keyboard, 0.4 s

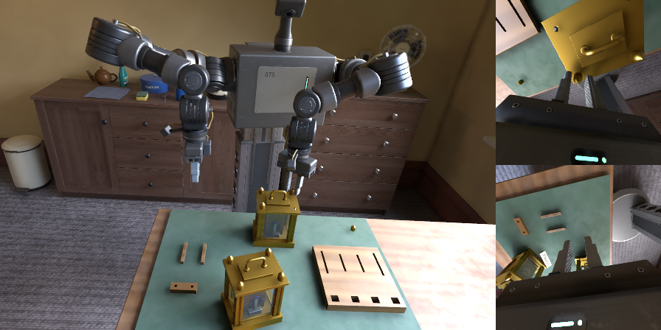R -120 527 835, 0 100 0, -5 0 100, 23. L 184 585 880, 0 100 0, -82 0 57, 25. Base. Camera 765, 3 50 87, 100 -7 0

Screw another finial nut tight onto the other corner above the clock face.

L> q50
